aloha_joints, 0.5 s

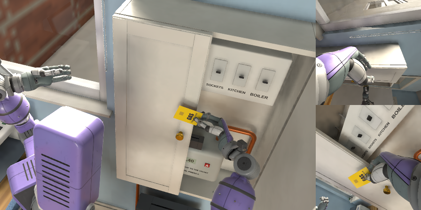R joints 106 8 -39 57 -59 64 -142, 562 114 322, -61 79 0, 79 61 0, 0, tips 18 50 122, 21 61 124, 4 58 126, -15 126 113. L joints 36 69 95 122 102 -99 136, 215 415 431, 70 -62 37, -72 -58 39, 26, tips 15 -26 124, 20 -67 126, 4 -67 125, -13 -67 122. Torso joints 434. Camera 42 -436 1031, 41 63 -66, 87 -49 7
[0.631, 1.206, 1.652, 2.132, 1.783, -1.732, 2.369, 0.27, 0.015, -0.026, 0.124, 0.020, -0.067, 0.126, 0.004, -0.067, 0.125, -0.013, -0.067, 0.122, 1.854, 0.140, -0.672, 1.001, -1.035, 1.122, -2.485, 0.00, 0.018, 0.050, 0.122, 0.021, 0.061, 0.124, 0.004, 0.058, 0.126, -0.015, 0.126, 0.113, 0.434]

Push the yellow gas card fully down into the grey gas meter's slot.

[0.631, 1.206, 1.651, 2.132, 1.783, -1.732, 2.368, 0.27, 0.015, -0.027, 0.124, 0.020, -0.067, 0.125, 0.004, -0.067, 0.125, -0.013, -0.067, 0.121, 1.868, 0.115, -0.669, 0.948, -1.026, 1.144, -2.516, 0.00, 0.021, 0.071, 0.110, 0.020, 0.046, 0.118, 0.005, 0.049, 0.121, -0.015, 0.127, 0.113, 0.434]
